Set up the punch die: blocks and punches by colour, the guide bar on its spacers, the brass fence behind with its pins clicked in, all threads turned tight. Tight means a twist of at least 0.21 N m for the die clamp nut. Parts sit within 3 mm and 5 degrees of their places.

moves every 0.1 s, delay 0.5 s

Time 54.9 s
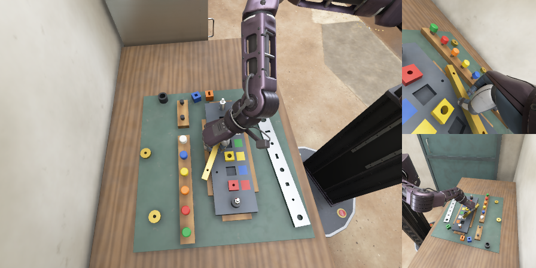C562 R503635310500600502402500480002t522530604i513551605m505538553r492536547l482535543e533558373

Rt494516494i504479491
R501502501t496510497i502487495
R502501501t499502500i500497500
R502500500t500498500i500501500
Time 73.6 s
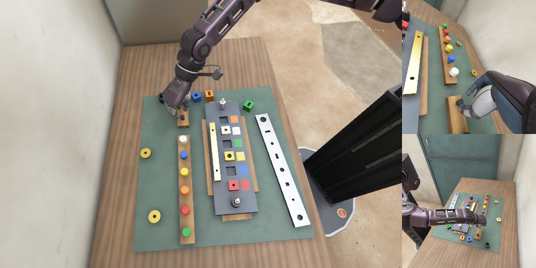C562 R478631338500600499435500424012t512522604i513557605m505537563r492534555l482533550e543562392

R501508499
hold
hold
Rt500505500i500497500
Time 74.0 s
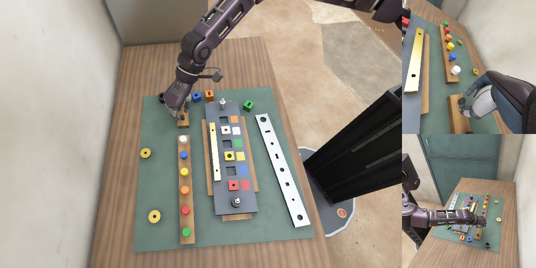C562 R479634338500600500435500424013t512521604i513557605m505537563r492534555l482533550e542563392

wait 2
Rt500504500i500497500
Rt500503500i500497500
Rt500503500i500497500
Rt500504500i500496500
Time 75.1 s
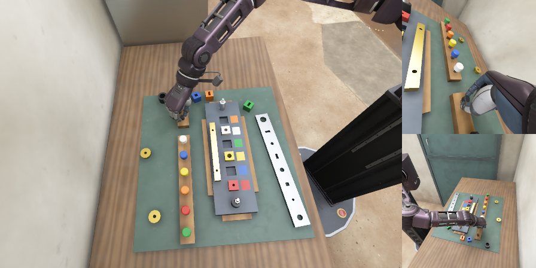C562 R479637338500600500435500424004t512528604i513552605m505537563r492534555l482533550e542564391

R501491499t502514495i502486495m500500497r500500498l500500498
R502486499r500500498l500500498
R503482496500499500500m500500497r500500498l500500498
R507480490500495500500
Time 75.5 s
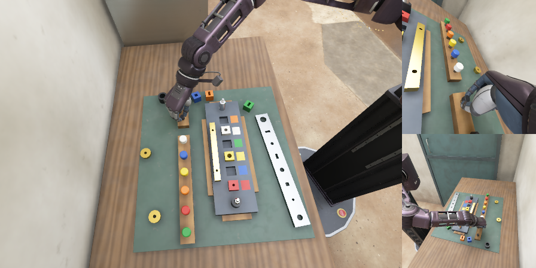C562 R479637338500600500435500424002t512530604i513551605m505537560r492534554l482533549e542564391

R512481482500490500500m500500498r500500498l500501498
R518483472500486500500m500500498r500500498
R523486465500483500500
R524489462500481500500m500501498r500501498l500501498
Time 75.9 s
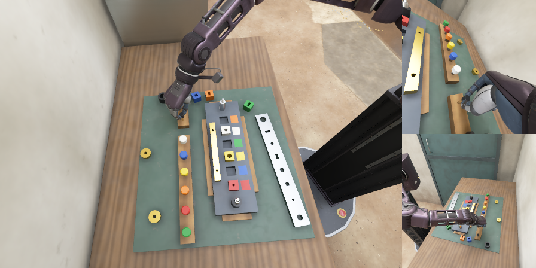C562 R479633338500600500435500424001t513530604i513551605m505537557r492534551l482533547e542563392

R524493463500480500500
R523496464500480500500
R523497465500480500500
R524499464500480499500r500501500e489497478
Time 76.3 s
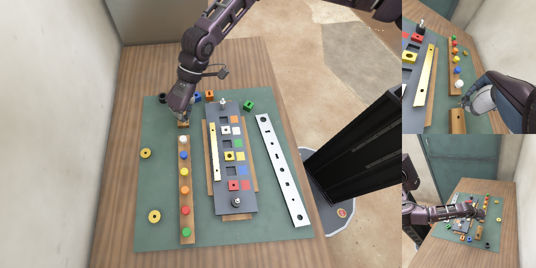C562 R483625330500600500447500415001t513530604i513551605m505537555r492534549l482534544e542561392

R524501463500481499500e489498476
R523503463500483500500e490501475
R521505468500485500500e493505478
R516505477499489500500e494504482
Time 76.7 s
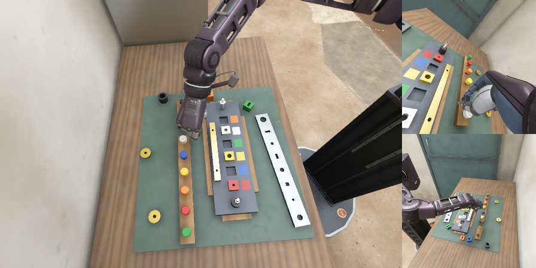C562 R492623314499600501473500404002t513530604i513551605m505538553r492534547l482535543e539561386

R511506485499494500500e497504489
R506503493500498500500e498503494
hold
R501499500
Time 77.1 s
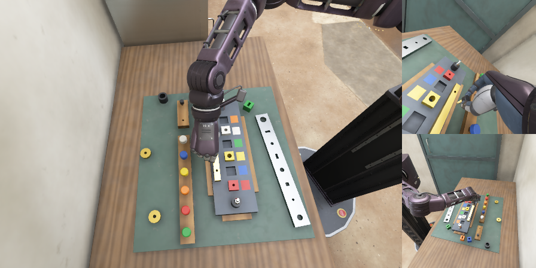C562 R501624299500600501499501400002t513530604i513551605m505538553r492535547l482535543e534561377

hold
hold
R500499501499500500500
R500499502498499500500
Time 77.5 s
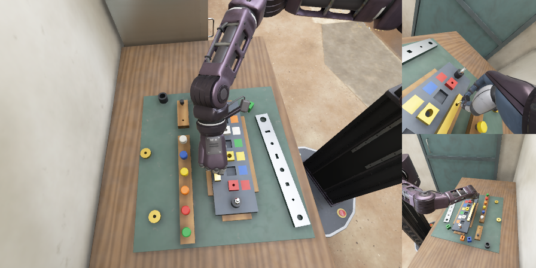C562 R504626294500600500507500400002t513530604i513551605m505538553r492535547l482535543e533562371

R500501502
R501503501499500500500
R501503499
R502503499
R502503499
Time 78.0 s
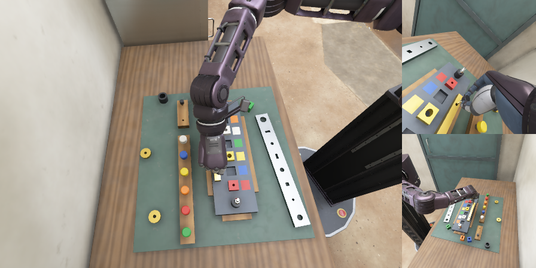C562 R504626294500600500507500400002t513530604i513551605m505538553r492535547l482535543e533563371

R501503500
R501503500
R501503499
hold
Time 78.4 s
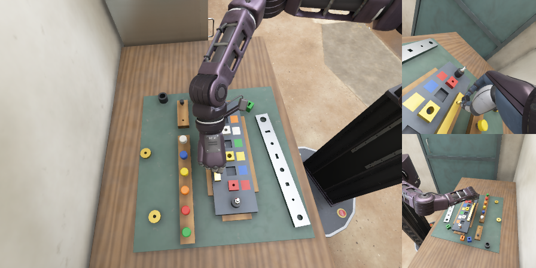C562 R504627295500600498507498400002t513530604i513551605m505538553r492535547l482535543e533564372

R501501500
hold
hold
R502501499
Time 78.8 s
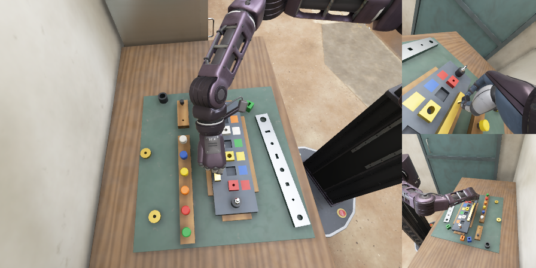C562 R504628295500600498507498400002t513530604i513551605m505538553r492535547l482535543e533565372

R502502499
R502503499
R502503500
R502504500
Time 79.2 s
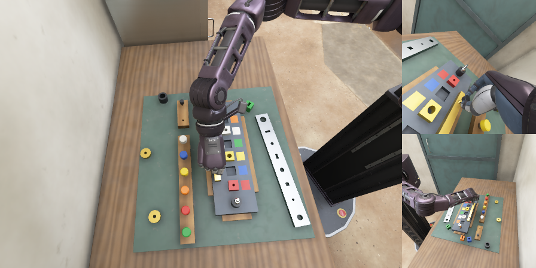C562 R504629295500600498507498400002t513530604i513551605m505538553r492535547l482535543e533565372

R501506500
R501507499
R501507500
R501504500
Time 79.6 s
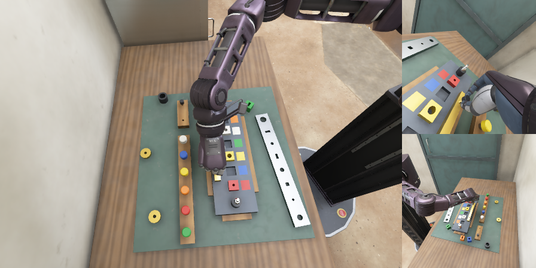C562 R504630294500600498507498400002t513530604i513551605m505538553r492535547l482535543e533566372

Rt502510496i502489496
R501501500t501504499i501496499
R501500500t500499500i500501500
R501499500t500497500i500503500
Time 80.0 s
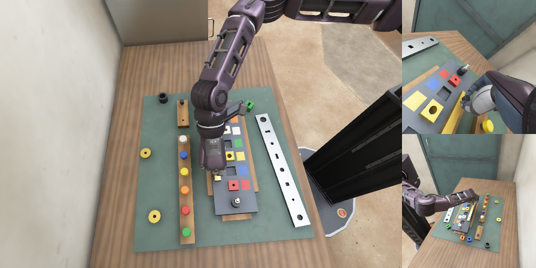C562 R504631294500600498507498400002t513530604i513551605m505538553r492535547l482535543e533567371

R501497500t500496500i500504500
R501492499501500500500
R502487499502500501500t500496500m500500501r500500501l500500501
R502486501502500501500t500497500m500499504r500498502l500499503
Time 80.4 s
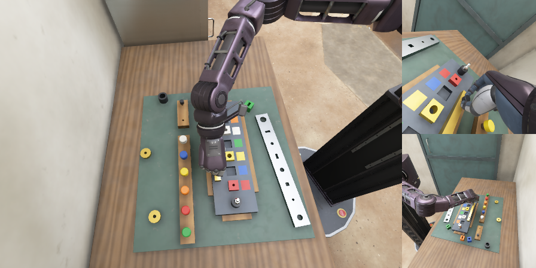C562 R504631294500600498507498400003t513529604i513551605m505538553r492535547l482535543e533567371

R501489505501500500500t500497500i499501500m500500505r500499505
R500494509m500500505r500499504l501498504
R500499512l500500503
Rt500499501r500500502
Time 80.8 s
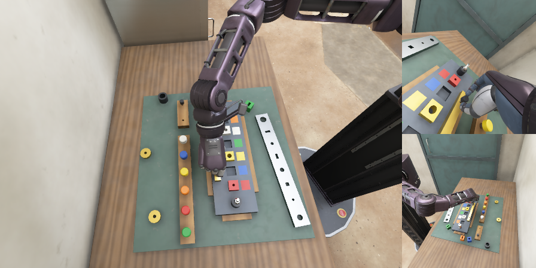C562 R504630294500600499508499400009t513526604i513555605m505538553r492535547l482535543e533566372

R501500503m500500502l500500501
Rr500500502l500500501
Rr500500502l501499502
Rm500500502
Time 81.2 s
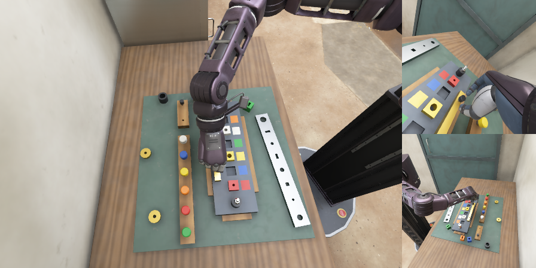C562 R504626297500600500508500400012t512523604i513557605m505537558r492534552l482533547e533564373

R501500499
R501502499
R501504498m500499501e499498497
R501506499e499499497
